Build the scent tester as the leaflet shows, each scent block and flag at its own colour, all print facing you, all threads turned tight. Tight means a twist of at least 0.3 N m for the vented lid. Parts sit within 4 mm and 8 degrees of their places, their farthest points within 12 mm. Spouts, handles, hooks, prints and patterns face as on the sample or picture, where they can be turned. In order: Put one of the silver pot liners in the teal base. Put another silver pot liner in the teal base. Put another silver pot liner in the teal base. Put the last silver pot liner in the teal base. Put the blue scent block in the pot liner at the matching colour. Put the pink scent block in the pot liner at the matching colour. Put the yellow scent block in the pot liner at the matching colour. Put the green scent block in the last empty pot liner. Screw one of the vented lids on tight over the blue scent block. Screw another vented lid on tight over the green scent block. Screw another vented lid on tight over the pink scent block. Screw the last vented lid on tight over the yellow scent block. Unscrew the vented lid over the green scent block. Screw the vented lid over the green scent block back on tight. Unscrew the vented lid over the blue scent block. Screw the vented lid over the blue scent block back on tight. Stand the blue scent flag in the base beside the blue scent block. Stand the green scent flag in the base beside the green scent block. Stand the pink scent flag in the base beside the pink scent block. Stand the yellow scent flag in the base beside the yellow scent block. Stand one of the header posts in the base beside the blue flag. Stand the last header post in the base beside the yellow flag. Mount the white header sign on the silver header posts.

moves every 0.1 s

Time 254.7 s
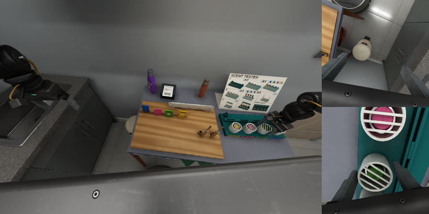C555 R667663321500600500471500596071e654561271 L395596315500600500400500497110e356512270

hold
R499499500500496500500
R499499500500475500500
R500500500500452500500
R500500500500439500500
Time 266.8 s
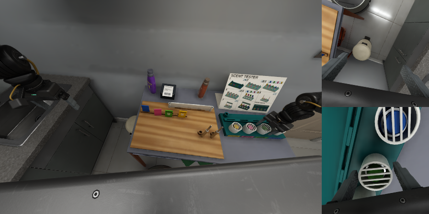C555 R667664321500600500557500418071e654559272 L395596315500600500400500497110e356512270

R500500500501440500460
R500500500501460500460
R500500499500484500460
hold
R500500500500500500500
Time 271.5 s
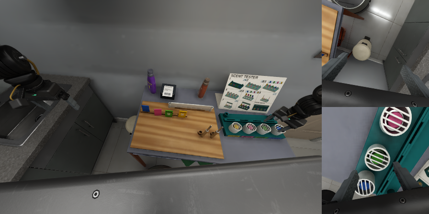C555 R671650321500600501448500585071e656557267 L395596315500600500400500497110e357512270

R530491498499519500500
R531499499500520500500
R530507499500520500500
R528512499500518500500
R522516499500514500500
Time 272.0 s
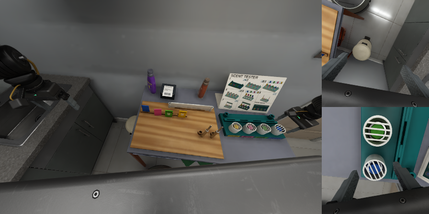C555 R686652320499600500479500598071e653560273 L395596315500600500400500497110e356512270

R516516499500509499500
R508511499
R503504499
hold
hold
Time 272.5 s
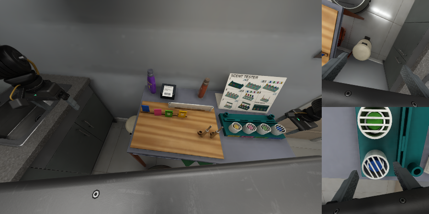C555 R689655320500600500484500599071e651563278 L395596315500600500400500497110e356512270

R500508500
R500517500
R500522500
R501520500500500500460
R501512500500500500460
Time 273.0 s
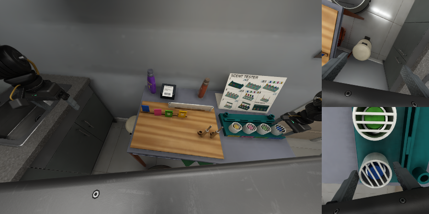C555 R689663320500600500484500599071e649568280 L395596315500600500400500497110e356512270

R500504500500500500460
hold
R500500500500500500460
R500500500500500500490
R500500500500500500490
R500503500500500500490
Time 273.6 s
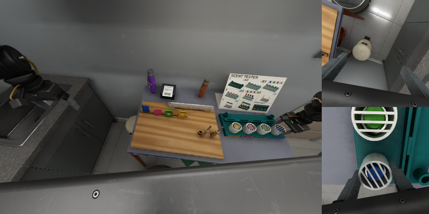C555 R689664320500600500484500599057e649569282 L395596315500600500400500497110e357512270

R500505500500498500500
R500506500500489500500e500498500
R500506500500475500500e502496498
R500505500500457500500e502495497
R500505500500443500500
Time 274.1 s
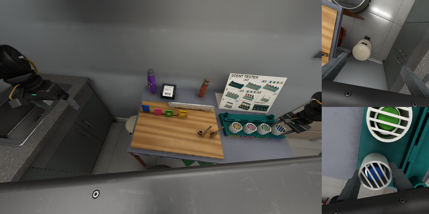C555 R690663320500600500455500589057e649567282 L395596315500600500400500497110e357512271

R500505500500436500500
R500505500500435500500
R500505500500435500500
R500504499500436500500
R500504499500435500500
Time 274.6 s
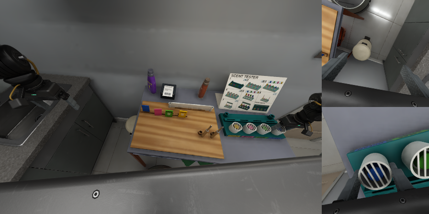C555 R690663320500600500400500499057e650564282 L395596315500600500400500497110e357512271

R500504499500435500500
R500504499500435500500
R500504500500435500500
R500503500500435500500
R501503500500435500500e500499500
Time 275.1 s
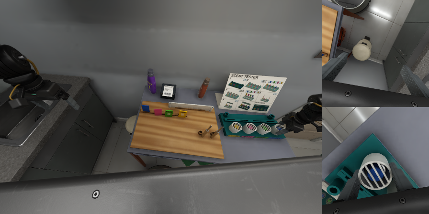C555 R690663320500600500458500409057e650561282 L395596315500600500400500497110e357512271

R501503500500436500500
R501503500500436500500e499501499
R501503500500435500500
R501502500500436500500e500502499
R501502500500435500500
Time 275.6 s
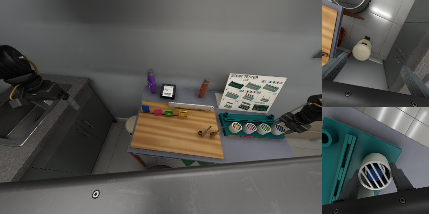C555 R689663320500600500562500422057e650561282 L395596315500600500400500497110e357512271

R501502500500434500500e500502499
R501502500500435500500
R500502500500436500500e500501499
R500501500500435500500
R500501500500435500500e500501498
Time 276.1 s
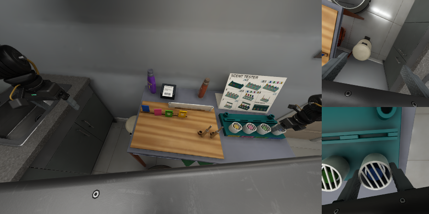C555 R689663320500600500598500522057e650561282 L395596315500600500400500497110e357512270

R500501500500435500500
R500501500500440500500
R500501500500460500500
hold
R500501500500497500500
